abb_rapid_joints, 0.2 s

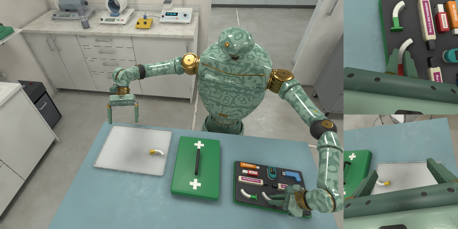R joints 70 70 -27 101 -119 83 -26, 611 -394 242, 70 32 -64, 42 -91 0, 110. L joints 100 42 -98 45 -78 102 -132, 629 315 39, -9 -61 -79, -99 14 0, 12. Torso joints 203. Base. Camera 1100 92 931, -63 -30 -72, -39 92 -4
T_ROB_R: MoveAbsJ [69.5,70.0,-27.4,100.8,-118.9,82.9,-26.3], vmax, fine, tool0;
T_ROB_R: g_MoveTo 110.0;
T_ROB_L: MoveAbsJ [99.7,41.7,-98.0,45.1,-78.4,102.0,-132.2], vmax, fine, tool0;
T_ROB_L: g_MoveTo 12.2;
Set_torso [202.8];
Set_base [0.0,0.0,0.0];

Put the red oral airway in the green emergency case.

T_ROB_L: MoveAbsJ [99.7,41.8,-98.0,45.2,-78.3,101.9,-132.1], vmax, fine, tool0;
T_ROB_L: g_MoveTo 34.2;
Set_base [-0.1,0.2,0.0];
